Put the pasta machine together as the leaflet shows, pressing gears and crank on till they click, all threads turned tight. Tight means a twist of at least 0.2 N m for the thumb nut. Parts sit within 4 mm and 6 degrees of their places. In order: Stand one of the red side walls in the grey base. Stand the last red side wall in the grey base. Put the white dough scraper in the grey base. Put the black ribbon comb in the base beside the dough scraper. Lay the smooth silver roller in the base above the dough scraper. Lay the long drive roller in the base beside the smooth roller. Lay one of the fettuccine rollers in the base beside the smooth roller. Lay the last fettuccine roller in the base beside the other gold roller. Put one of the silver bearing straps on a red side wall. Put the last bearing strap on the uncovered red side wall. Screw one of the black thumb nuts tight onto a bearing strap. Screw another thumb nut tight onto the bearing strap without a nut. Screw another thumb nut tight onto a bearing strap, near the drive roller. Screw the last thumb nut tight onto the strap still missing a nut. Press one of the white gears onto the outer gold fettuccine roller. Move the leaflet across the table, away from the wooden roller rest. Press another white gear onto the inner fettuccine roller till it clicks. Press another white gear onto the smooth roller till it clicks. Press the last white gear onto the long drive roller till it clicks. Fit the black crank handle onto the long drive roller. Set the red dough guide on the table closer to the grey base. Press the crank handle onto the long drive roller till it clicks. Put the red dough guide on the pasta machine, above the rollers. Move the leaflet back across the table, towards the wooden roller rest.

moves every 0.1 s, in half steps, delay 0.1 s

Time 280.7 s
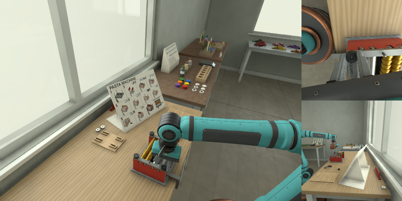C532 R523660370500600500407500536023

R502498499499632502500
R502498499501632502500
R502498499501624502500
R502498499500586500500
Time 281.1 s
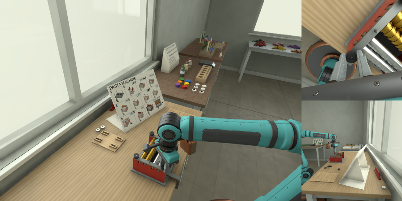C532 R523660370500600500461500592023

R502498499500544500500
hold
hold
hold
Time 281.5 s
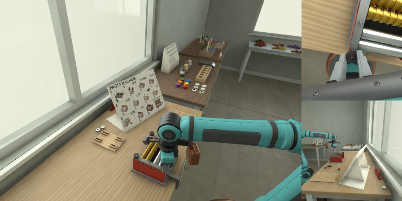C532 R523660370500600500499500600023

R502498499500482500511
R502498499500462500500
R502498501500426500500
R502498501500398500500
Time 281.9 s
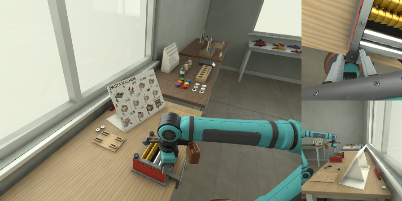C532 R523660370500600500490500600034

R502498501500378500500
R502498499500374500500
R502498499500372500500
R502498499501374498500
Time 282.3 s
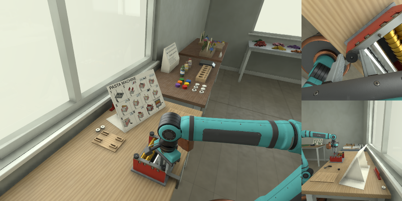C532 R523660370500600500430500572034

R502498501500372500500
R502498501500374500500
R502498501500372500500
R502498499500374500500
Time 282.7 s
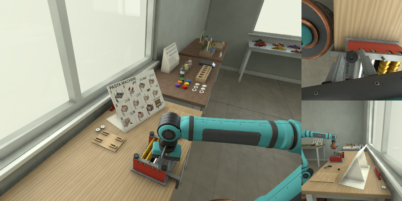C532 R523660370500600500400500501034

R501498498500372500500
R502498499500374500500
R502498501500372500500
R502498501500374500500
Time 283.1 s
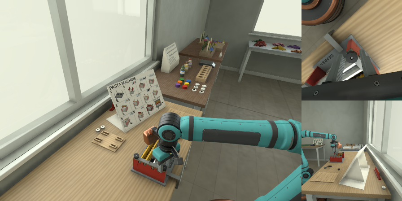C532 R523660370500600500428501431034

R502498501500372500500
R502498499500374500500
R502498499500372500500
R502498499498374499500
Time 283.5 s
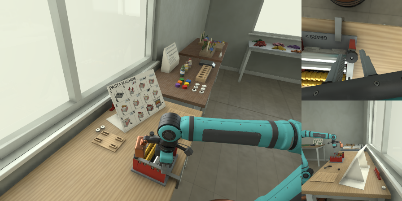C532 R523660370500600501498501400034

R502498501498372499500
R502498501499372498500
R502498501501372498500
R500498500500374500500
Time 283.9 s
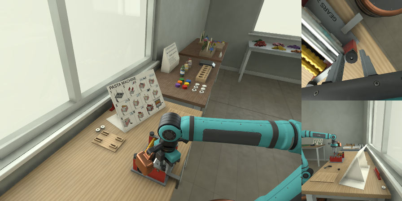C532 R523660370500600500569500428034

R501498498500374500500
R502498499498374499500
R502498499501372498500
R502498501501372498500
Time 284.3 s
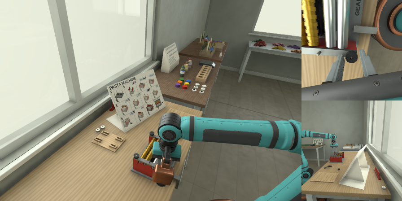C532 R523660370500600501600500498034

R502498501501372498500
R502498501501380498500
R502498501500416500500
R501498498500456500466
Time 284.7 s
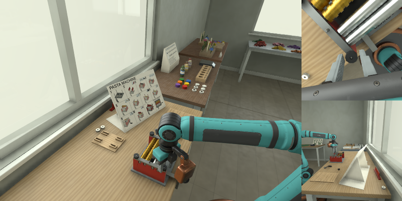C532 R523660370500600501573499569034

hold
R502498499500504500500
R502498501500544500500
R502498501500586500500
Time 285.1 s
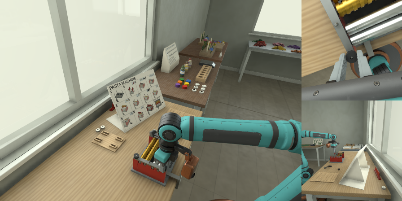C532 R523660370500600501558500581024

R502498501500618500500
R502498501500630500500
R502498501500630500500
R502498501501630502500
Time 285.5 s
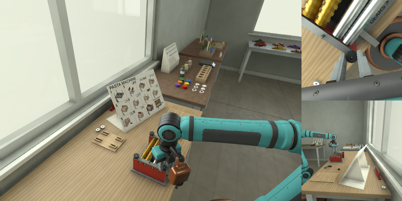C532 R523660370500600500594500533023

R502498501501630502500
R502498499501630502500
R502498499499630502500
R502498499501630502500
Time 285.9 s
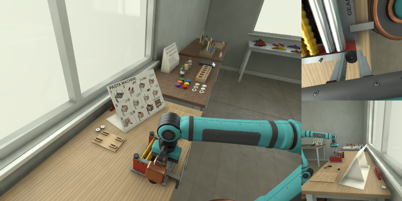C532 R523660370501600501589500455023

R502498499501630502500
R502498499501630502500
R502498501501630502500
R502498501501630502500
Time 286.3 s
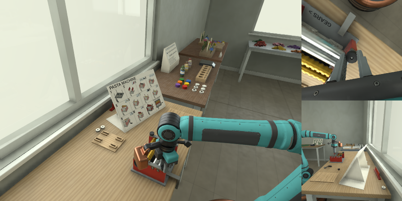C532 R523660370501600500530500405023

R502498501502630501500
R502498501502630501500
R502498499502630501500
R502498499502630501500
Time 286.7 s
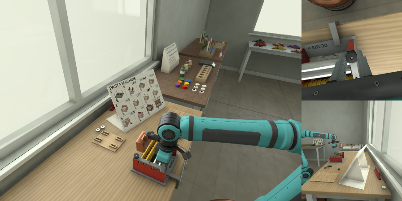C532 R523660370500600500453500412023

R502498499502630501500
R502498501502628501500
R502498501502620501500
R502498501502608501500
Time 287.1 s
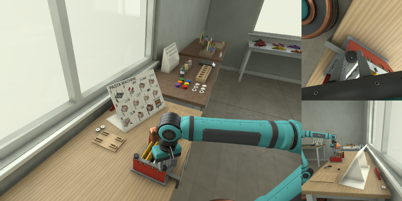C532 R523660370500600500404500473023

R502498501500598500500
R502498499500592500500
R502498499500584500500
R502498499500574500500
